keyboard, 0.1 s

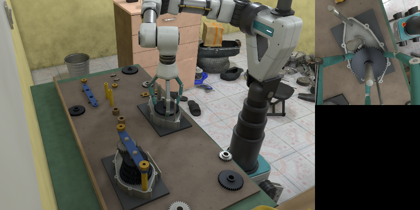R 43 634 893, 0 100 0, 89 0 -45, 90, tips 0 -48 198, 46 27 199, -45 28 199. Base. Camera 1563, 1 57 82, 100 -1 0

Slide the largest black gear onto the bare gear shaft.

> f3 x15
